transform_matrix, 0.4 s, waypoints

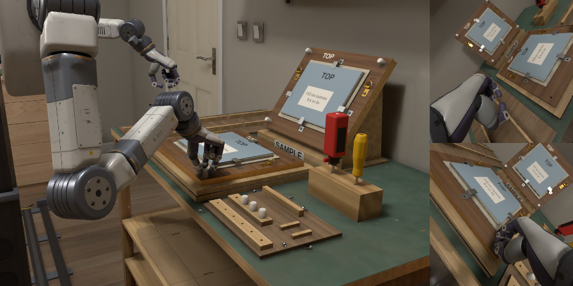R 390 -106 66, 3 0 -100, 94 35 3, 4, tips 18 36 123, 25 53 124, 4 57 124, -10 43 56, -22 42 51. L 447 322 204, 0 0 -100, -90 43 0, 5, tips 18 -33 106, 18 -61 108, 6 -43 74, -10 -40 66, -21 -39 60. Base. Camera -76 -1113 493, 42 85 -30, 90 -44 0
right matrix: -0.352 0.936 0.027 0.390 0.936 0.352 -0.001 -0.106 -0.010 0.025 -1.000 0.066; gripper: 0.004; thumb: 0.018 0.036 0.123; index: 0.025 0.053 0.124; middle: 0.004 0.057 0.124; ring: -0.010 0.043 0.056; little: -0.022 0.042 0.051
left matrix: -0.435 -0.901 0.001 0.447 -0.901 0.435 -0.002 0.322 0.001 -0.001 -1.000 0.204; gripper: 0.005; thumb: 0.018 -0.033 0.106; index: 0.018 -0.061 0.108; middle: 0.006 -0.043 0.074; ring: -0.010 -0.040 0.066; little: -0.021 -0.039 0.060
base: 0.000 0.000 0.000

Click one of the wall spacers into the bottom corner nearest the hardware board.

right matrix: -0.349 0.937 0.001 0.392 0.937 0.349 0.003 -0.107 0.002 0.002 -1.000 0.064; gripper: 0.000; thumb: 0.021 0.079 0.097; index: 0.019 0.034 0.113; middle: 0.005 0.036 0.112; ring: -0.011 0.043 0.056; little: -0.021 0.042 0.052
left matrix: -0.435 -0.901 -0.003 0.451 -0.901 0.435 -0.001 0.321 0.002 0.002 -1.000 0.203; gripper: 0.006; thumb: 0.018 -0.032 0.106; index: 0.018 -0.061 0.107; middle: 0.007 -0.043 0.074; ring: -0.010 -0.039 0.066
base: 0.000 0.001 0.001
